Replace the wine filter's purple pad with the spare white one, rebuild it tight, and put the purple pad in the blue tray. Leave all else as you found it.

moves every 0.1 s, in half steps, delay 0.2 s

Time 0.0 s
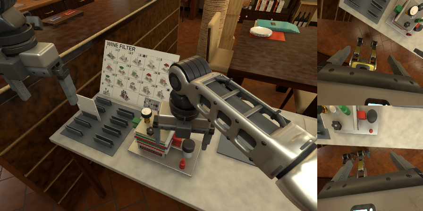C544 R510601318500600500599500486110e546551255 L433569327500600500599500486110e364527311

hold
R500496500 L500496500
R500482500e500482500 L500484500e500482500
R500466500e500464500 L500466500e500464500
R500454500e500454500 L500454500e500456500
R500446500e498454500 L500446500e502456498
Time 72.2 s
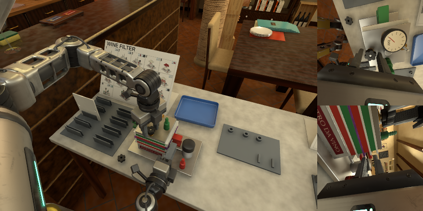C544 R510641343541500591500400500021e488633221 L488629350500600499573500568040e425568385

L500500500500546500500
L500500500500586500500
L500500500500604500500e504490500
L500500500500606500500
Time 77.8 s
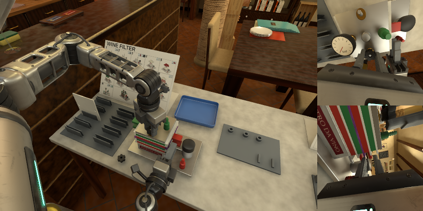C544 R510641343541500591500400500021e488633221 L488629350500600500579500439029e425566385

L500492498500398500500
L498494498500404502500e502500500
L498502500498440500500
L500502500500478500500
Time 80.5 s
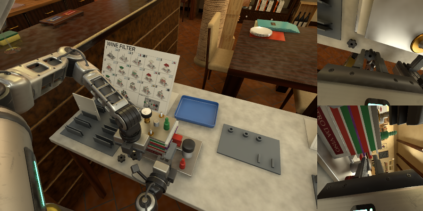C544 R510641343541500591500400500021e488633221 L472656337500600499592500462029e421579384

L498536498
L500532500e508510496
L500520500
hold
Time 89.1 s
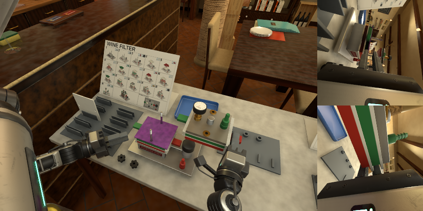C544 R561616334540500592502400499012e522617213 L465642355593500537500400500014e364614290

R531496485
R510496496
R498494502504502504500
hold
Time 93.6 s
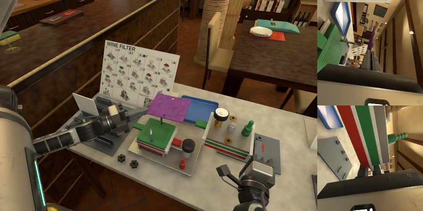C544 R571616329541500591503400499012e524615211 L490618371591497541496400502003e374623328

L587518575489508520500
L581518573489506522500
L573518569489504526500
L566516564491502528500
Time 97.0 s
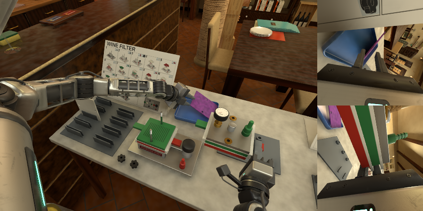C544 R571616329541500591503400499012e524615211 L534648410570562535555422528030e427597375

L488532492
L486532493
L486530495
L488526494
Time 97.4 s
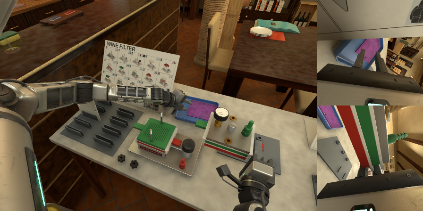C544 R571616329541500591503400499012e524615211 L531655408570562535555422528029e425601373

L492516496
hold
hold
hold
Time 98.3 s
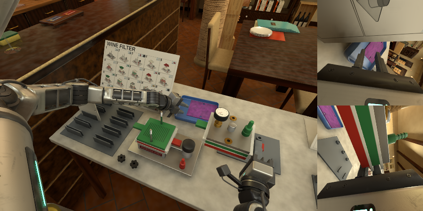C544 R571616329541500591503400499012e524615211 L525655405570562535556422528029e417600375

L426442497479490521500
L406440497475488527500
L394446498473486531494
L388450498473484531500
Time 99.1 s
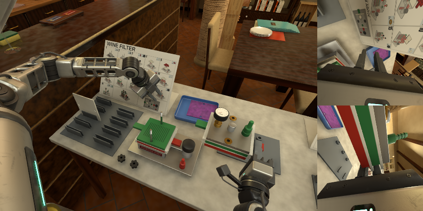C544 R571616329541500591503400499012e524615211 L488632404537590522569457559023e394578383

L380472488483478519500
L377478486483478517500
L377482486485476515500
L377486484485476515500
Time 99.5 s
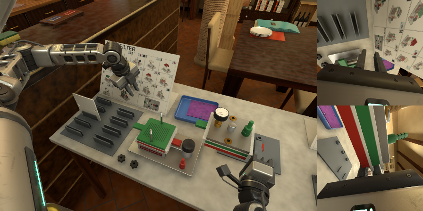C544 R571616329541500591503400499012e524615211 L462626402520597514563476574023e378566379

L379488482485476515500
L383492482487476514500e442440452
L391500484488478512500e450452452
L415510485490482510500
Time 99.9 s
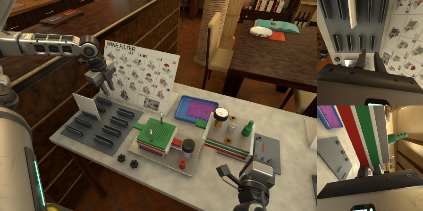C544 R571616329541500591503400499012e524615211 L436623399508600506551491586023e364552370

L442518490492488508500
L470514495496494504500
hold
hold
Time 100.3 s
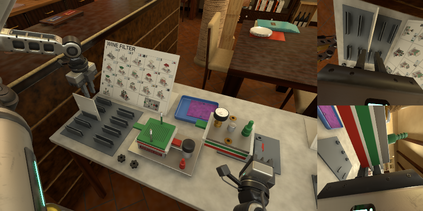C544 R571616329541500591503400499012e524615211 L419625396500600500541500591023e359546364

hold
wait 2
L498502500
hold
hold
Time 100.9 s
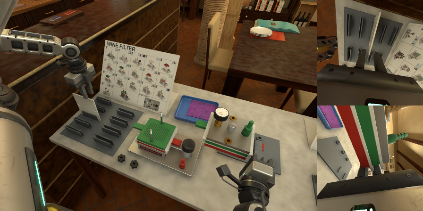C544 R571616329541500591503400499012e524615211 L419625397500600500540499591023e359546364

hold
L500512500
L502524500498500502500
L500530500
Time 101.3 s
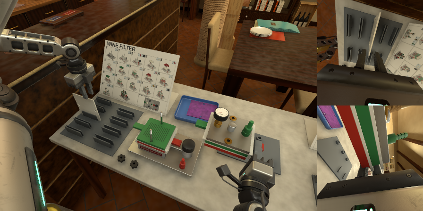C544 R571616329541500591503400499012e524615211 L419627397500600501541499591023e359546364

L500528500500500500500
L500516500
hold
hold
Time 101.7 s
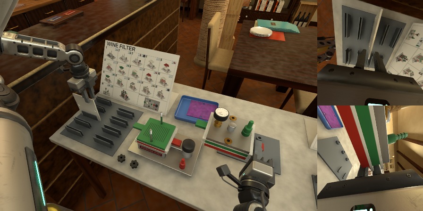C544 R571616329541500591503400499012e524615211 L419632397500600500541500591023e361548366

L498500498500500500476
hold
hold
hold
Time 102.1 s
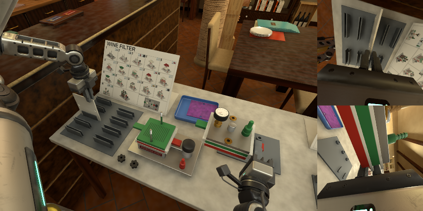C544 R571616329541500591503400499012e524615211 L419632397500600500541500591003e361548366

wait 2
L500470500
L500442500
L504434500504502498500
L510440500508504494500
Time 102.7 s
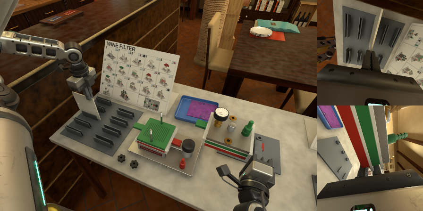C544 R571616329541500591503400499012e524615211 L419626397500600500541500591003e359547365

L526452501515510483500
L538466501525516475500
L550482500533520467500
L558494500535522463500
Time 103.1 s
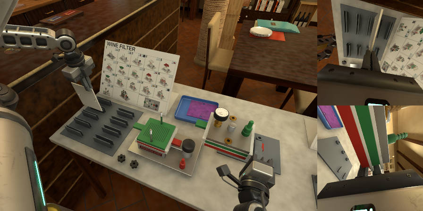C544 R571616329541500591503400499012e524615211 L425615397511599511546485587003e356543360

L564500498535526461500
L564504494535528461500
L562502488533532461500e488514488
L561498484531534461500
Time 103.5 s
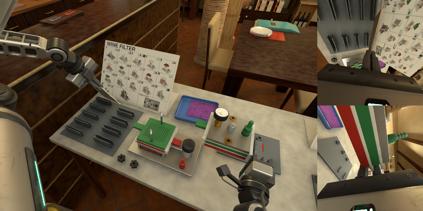C544 R571616329541500591503400499012e524615211 L438615396542585531552450569003e352542355

L559496476529536459500
L557494466525538461500
L554488456523540461500
L552488450521542461500
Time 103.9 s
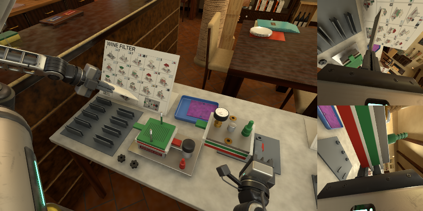C544 R571616329541500591503400499012e524615211 L451614391573561531547423542003e350548354

L550490446517544463500
L550494442515544465500
L548500436513546470500
L546506432511548472500
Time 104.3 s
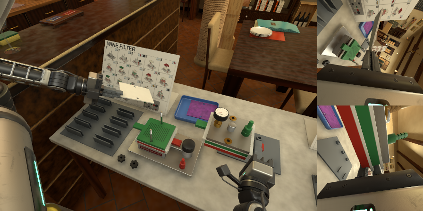C544 R571616329541500591503400499012e524615211 L463612380593535510533407517003e351557357

L541518428509550476500
L538524431509550478500
L528526439507544484500
L520526453504534490500
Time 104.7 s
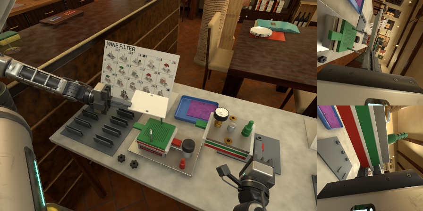C544 R571616329541500591503400499012e524615211 L472616365596516476517401500003e363562370

L511524472502520494500
L504522488502510498500
L500514496
hold
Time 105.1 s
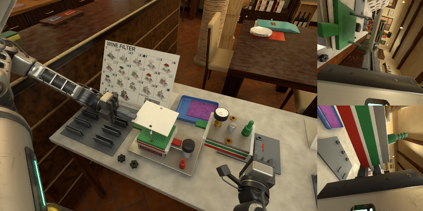C544 R571616329541500591503400499012e524615211 L475621358591512460511401495003e373564376

hold
L500498500
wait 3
L500500498
L502502498500498500500
hold
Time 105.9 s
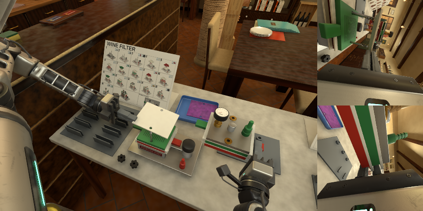C544 R571616329541500591503400499012e524615211 L475622358591512460511401495003e373564377

hold
hold
L500502498
L500504498
L500506500
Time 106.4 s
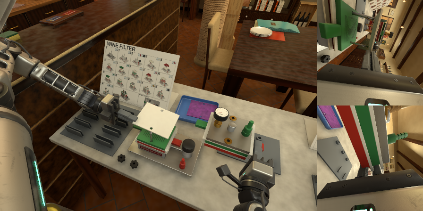C544 R571616329541500591503400499012e524615211 L475622357591513460512401495003e374565377

L498508500
L498510500
L498510500
hold
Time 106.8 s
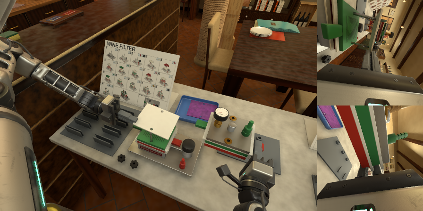C544 R571616329541500591503400499012e524615211 L475623357591512460511401495003e375565378

L500506498
hold
hold
L500500500
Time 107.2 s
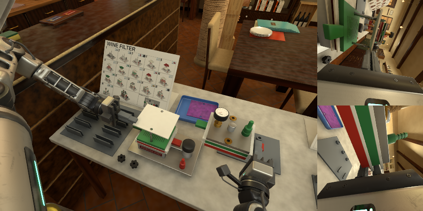C544 R571616329541500591503400499012e524615211 L475624357591511460510401496003e376565378

L500494500
L500488500
L500484500
hold
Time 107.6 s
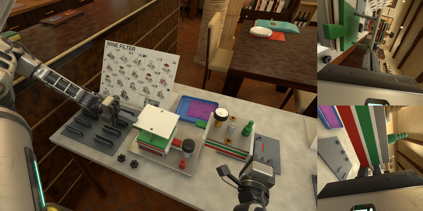C544 R571616329541500591503400499012e524615211 L475623357591513460512401495003e374565377

hold
hold
L498502500
L496504500500502498500
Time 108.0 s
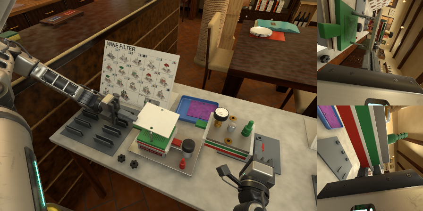C544 R571616329541500591503400499012e524615211 L475622357591513460512401495003e374564377

L498506500
L500506500
L498506500
L498508500
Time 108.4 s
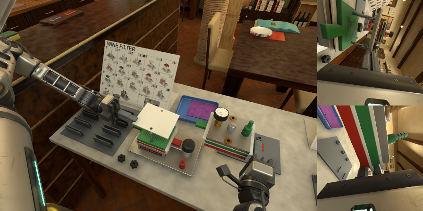C544 R571616329541500591503400499012e524615211 L475623358591512459511401495003e375565377

L500508498
L500508498
L500506498
hold
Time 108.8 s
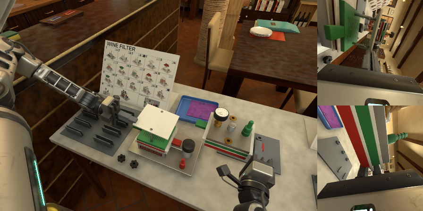C544 R571616329541500591503400499012e524615211 L475625358591512460511401495003e376565378

hold
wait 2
L500518498
L500538498
L500546500
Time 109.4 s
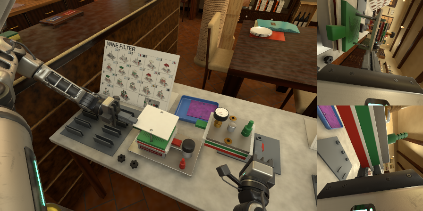C544 R571616329541500591503400499012e524615211 L475625358591512460511401495003e377566378

L502544500
L502544498500502502500
L502540498
L502524498
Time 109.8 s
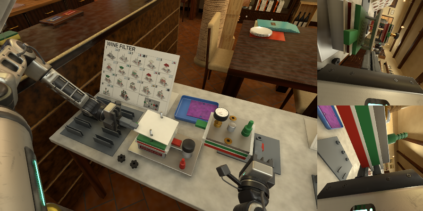C544 R571616329541500591503400499012e524615211 L475635358591512460511401495003e384571381

hold
hold
hold
L502500498500502500525
